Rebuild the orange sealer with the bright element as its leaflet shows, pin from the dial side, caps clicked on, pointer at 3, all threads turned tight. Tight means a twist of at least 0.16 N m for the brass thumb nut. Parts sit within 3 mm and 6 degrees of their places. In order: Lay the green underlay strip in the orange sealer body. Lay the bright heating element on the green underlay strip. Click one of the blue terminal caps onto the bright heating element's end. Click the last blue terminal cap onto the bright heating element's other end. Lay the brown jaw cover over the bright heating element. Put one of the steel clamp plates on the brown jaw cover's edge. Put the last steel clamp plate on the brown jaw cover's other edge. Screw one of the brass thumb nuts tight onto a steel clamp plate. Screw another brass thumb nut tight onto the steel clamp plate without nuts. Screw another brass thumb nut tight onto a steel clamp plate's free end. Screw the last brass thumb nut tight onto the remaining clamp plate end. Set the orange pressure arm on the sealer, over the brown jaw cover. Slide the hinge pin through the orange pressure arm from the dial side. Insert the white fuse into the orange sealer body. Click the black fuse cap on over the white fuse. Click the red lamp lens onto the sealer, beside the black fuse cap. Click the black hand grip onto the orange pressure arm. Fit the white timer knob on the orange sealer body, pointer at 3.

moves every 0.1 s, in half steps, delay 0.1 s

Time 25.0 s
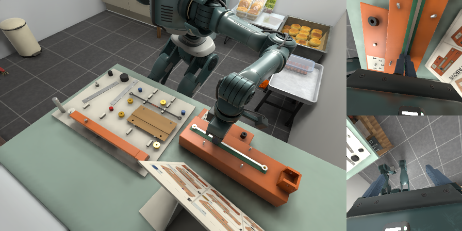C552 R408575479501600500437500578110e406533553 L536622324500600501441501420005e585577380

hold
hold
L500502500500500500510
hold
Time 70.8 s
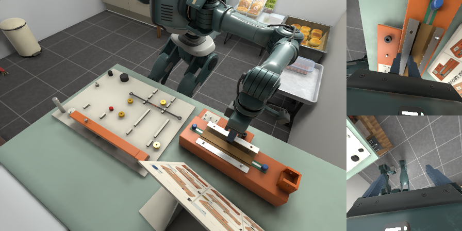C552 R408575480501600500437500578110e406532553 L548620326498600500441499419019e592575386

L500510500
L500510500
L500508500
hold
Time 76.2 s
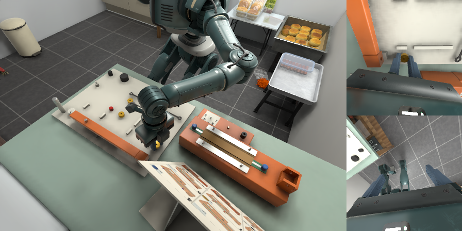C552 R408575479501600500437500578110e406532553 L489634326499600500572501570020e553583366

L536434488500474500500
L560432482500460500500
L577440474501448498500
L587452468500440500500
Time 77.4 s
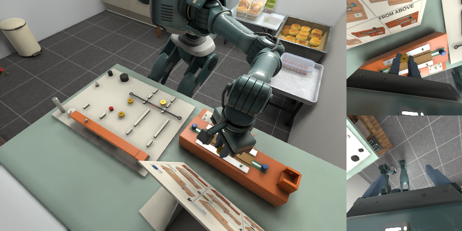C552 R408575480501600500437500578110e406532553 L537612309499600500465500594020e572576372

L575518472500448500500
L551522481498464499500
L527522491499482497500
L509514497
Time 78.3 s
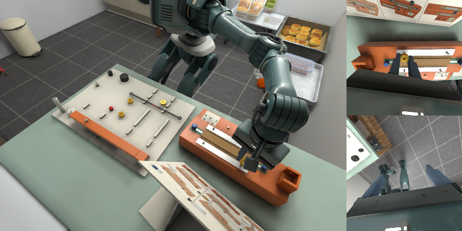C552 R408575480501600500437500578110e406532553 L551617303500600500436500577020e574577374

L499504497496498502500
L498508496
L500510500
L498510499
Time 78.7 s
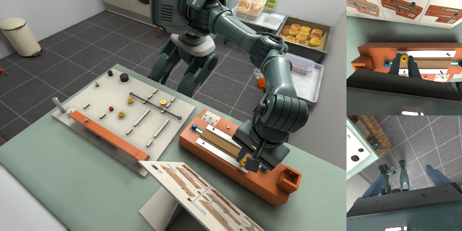C552 R408575480501600500437500578110e406532553 L551618303498600498435501576020e575577374

L500510500
L500512500
L500512500
L500510500
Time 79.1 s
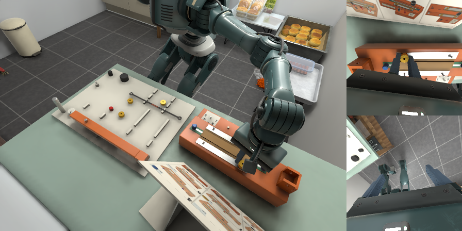C552 R408575480501600500437500578110e406532553 L551621303498600498435500576020e576577374

hold
L500500500
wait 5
L500500500500500500511
hold
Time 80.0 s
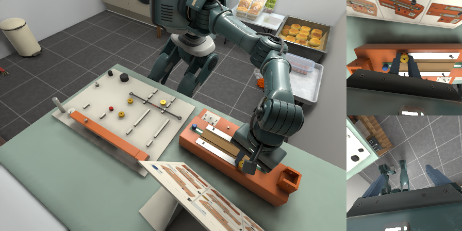C552 R408575480501600500437500578110e406532553 L551621303498600498435500576020e576577374

hold
hold
hold
L500500500501500498500
L500500500502500497500
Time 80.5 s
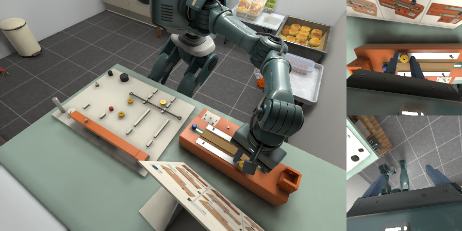C552 R408575480501600500437500578110e406532553 L551621303498600498435500576031e576577374

L500500500504500498500
L497500501
hold
L500500500
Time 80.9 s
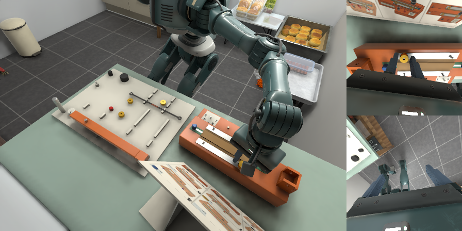C552 R408575479501600500437500578110e406532553 L551621303500600500435500576031e574577373

L503500499500500500469
hold
L500500500
hold
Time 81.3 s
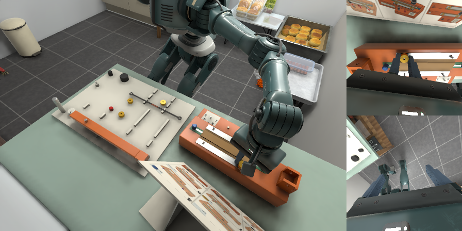C552 R408575479501600500437500578110e406532553 L551621303500600500435500576021e574577373

L500500500500508500500
L500500500502546501500
L500500500502588501500
L500500500502610501500
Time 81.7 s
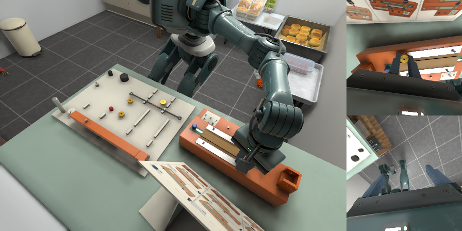C552 R408575480501600500437500578110e406532553 L551621303500600500454500589020e574577373

L499500502502614501500
L499500502502614501500
L499500502502614501500
L499500502502614501500
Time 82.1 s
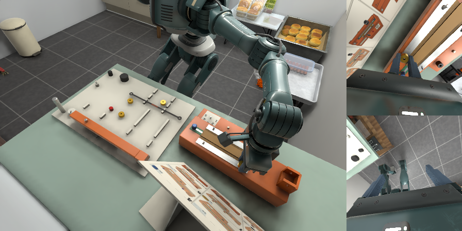C552 R408575479501600500437500578110e406532553 L551621302500600500535500594020e574577373

L499500502502614501500
L499500502502616501500
L499500502503616499500
L499500502503614499500
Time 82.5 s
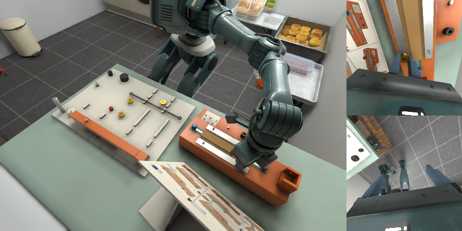C552 R408575479501600500437500578110e406532553 L551621302500600499593501538020e574578374

L499500502503614499500
L501500503503616499500
L501500503503616499500
L501500503502614501500
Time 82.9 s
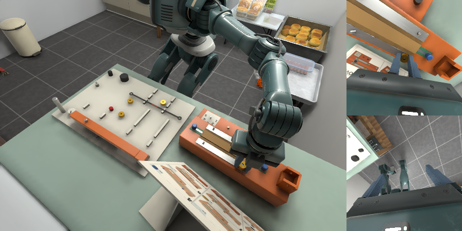C552 R408575479501600500437500578110e406532553 L551621302500600499590500456020e574578373

L501500503502614501500
L501500503503614499500
L501500503503614499500
Re500500500 L502500501503614499500e498492499
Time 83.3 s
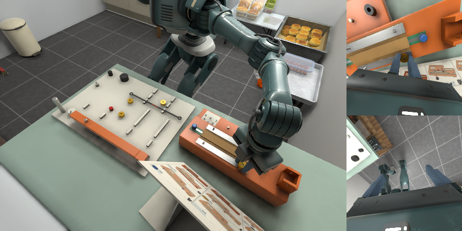C552 R408575479501600500437500578110e406532553 L551621302500600499528499404020e574578373

L502500501502616501500
L502500501502616501500
L502500501503614499500
L502500501503614499500
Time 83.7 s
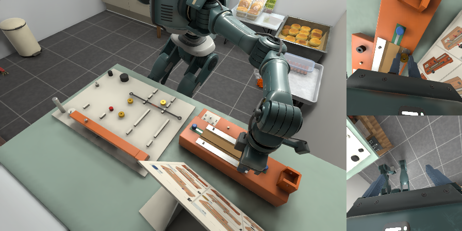C552 R408575480501600500437500578110e406532553 L551621303499600499447499415020e574577374

L500500500503610499500
L500500500503592499500
L500500500502560501511
L500500500500490500500
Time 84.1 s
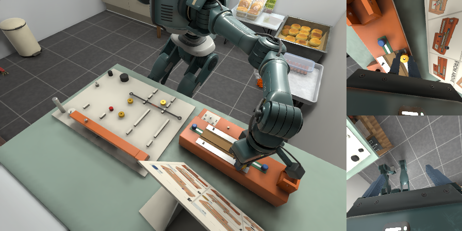C552 R408575480501600500437500578110e406532553 L551621303500600500404500471020e574577373

L500500500501424498500
L500500500501392498500
L500500500498386499500
L500500500498386499500
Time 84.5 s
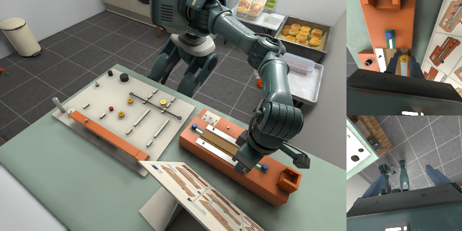C552 R408575479501600500437500578110e406532553 L551621303500600501432500427031e574577373

L500498500500386500500
L500500500500384500500
L500500500498384499500
L500500500498384499500
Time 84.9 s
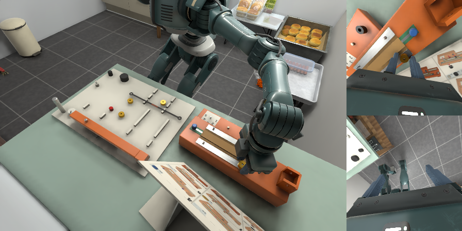C552 R408575480501600500437500578110e406532553 L551621303500600500508500400031e574578373

L500500500500384500500
L500500500500386500500
L500500500499386497500
L500500500499386497500
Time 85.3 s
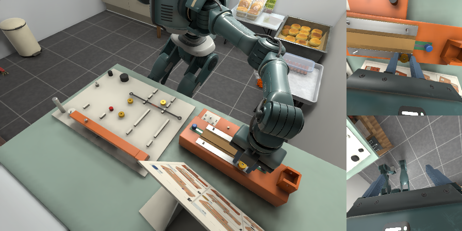C552 R408575479501600500437500578110e406532553 L551621303499600500580501440031e574578373

Re500500500 L500500500498386499500e502494501
L500500500500386500500
L500500500500384500500
L499500502500384500500
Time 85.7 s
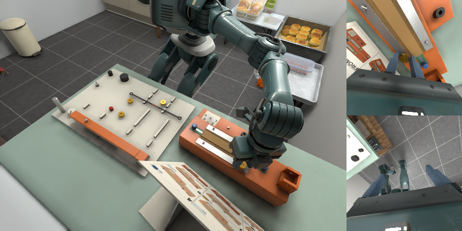C552 R408575480501600500437500578110e406532553 L551621303500600500598500519031e574577373

L500500500498386499500
L500500500498384499500
L500500500499384497500
L500500500501386498500
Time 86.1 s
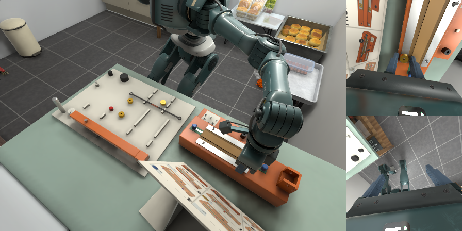C552 R408575480501600500437500578110e406532553 L551621303500600500551500586031e574577373

L500500500500386500500
L500500500498384499500
L500500500498388499469
L500500500500408500500
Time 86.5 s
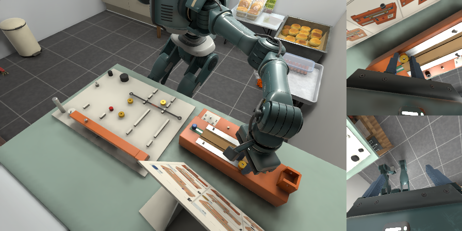C552 R408575480501600500437500578110e406532553 L551621303500600500471500596031e574578373

L500500500500434500500
L500500500500464500500
hold
L500500500500498500500
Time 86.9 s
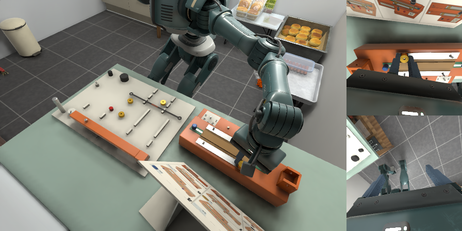C552 R408575480501600500437500578110e406532553 L551621303500600500435500576021e574578373

hold
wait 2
L500500500500546500500
L500500500500594500500
L500500500502612501500
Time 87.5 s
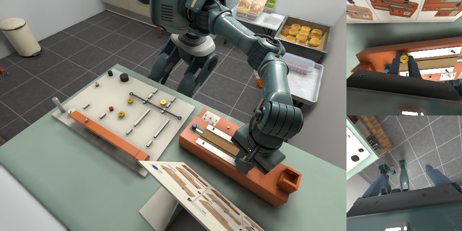C552 R408575480501600500437500578110e406532553 L551621303500600500453500588021e574578373

L500500500502614501500
L499500502502616501500
L499500502502616501500e504494500
L499500502502614501500
